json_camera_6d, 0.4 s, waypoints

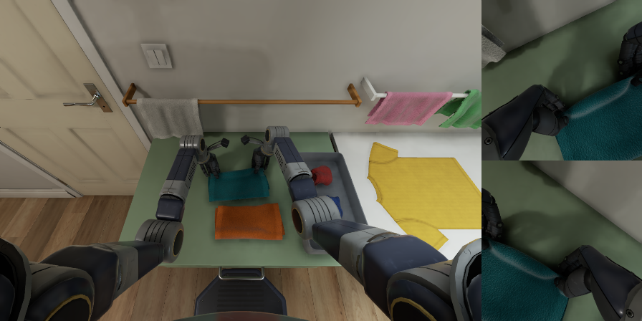R 65 41 862, -15 88 46, -11 -48 87, 1, tips 16 38 124, 22 54 125, 4 54 125, -12 52 120, -28 50 109. L -102 62 847, 26 83 49, 11 48 -87, 1, tips 15 -39 124, 22 -56 125, 4 -55 125, -12 -55 120, -27 -51 109. Base. Head 0 55. Camera 1559, 0 -57 -82
{"right": {"position": [0.065, 0.041, 0.862], "rotation": [-0.983, -0.078, -0.166, -0.110, -0.475, 0.873], "gripper": 0.001, "thumb": [0.016, 0.038, 0.124], "index": [0.022, 0.054, 0.125], "middle": [0.004, 0.054, 0.125], "ring": [-0.012, 0.052, 0.120], "little": [-0.028, 0.050, 0.109]}, "left": {"position": [-0.102, 0.062, 0.847], "rotation": [0.959, -0.281, -0.030, 0.112, 0.477, -0.872], "gripper": 0.001, "thumb": [0.015, -0.039, 0.124], "index": [0.022, -0.056, 0.125], "middle": [0.004, -0.055, 0.125], "ring": [-0.012, -0.055, 0.120], "little": [-0.027, -0.051, 0.109]}, "base": [0.000, 0.000, 0.000], "head": [0.000, 0.961]}

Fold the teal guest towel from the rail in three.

{"right": {"position": [0.065, 0.040, 0.863], "rotation": [-0.978, -0.062, -0.199, -0.119, -0.616, 0.779], "gripper": 0.012, "thumb": [0.015, 0.033, 0.125], "index": [0.021, 0.061, 0.126], "middle": [0.004, 0.061, 0.125], "ring": [-0.013, 0.061, 0.122], "little": [-0.028, 0.061, 0.109]}, "left": {"position": [-0.103, 0.059, 0.849], "rotation": [0.962, -0.264, -0.064, 0.117, 0.616, -0.779], "gripper": 0.012, "thumb": [0.015, -0.032, 0.124], "index": [0.021, -0.061, 0.125], "middle": [0.004, -0.061, 0.126], "ring": [-0.012, -0.061, 0.122], "little": [-0.028, -0.061, 0.109]}, "base": [0.000, 0.000, 0.000], "head": [0.000, 0.961]}
